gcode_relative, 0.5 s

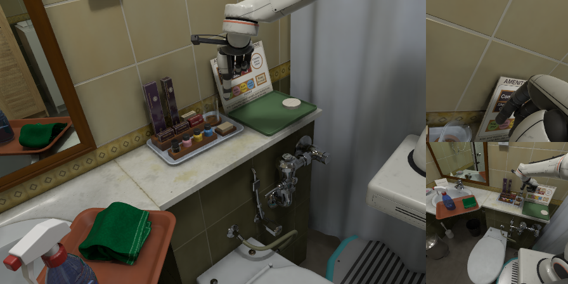R 660 178 137, 17 1 -99, 70 -70 12, 48, tips 21 19 176, 21 114 178, 9 62 105, -14 57 94, -31 55 85. Base. Camera -34 878 577, 63 -55 -55, -71 -69 -12

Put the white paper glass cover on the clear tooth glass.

G91 G1 X-45.0 Y-52.8 Z-4.8 A-16.4 B6.8 C7.4 S47.8
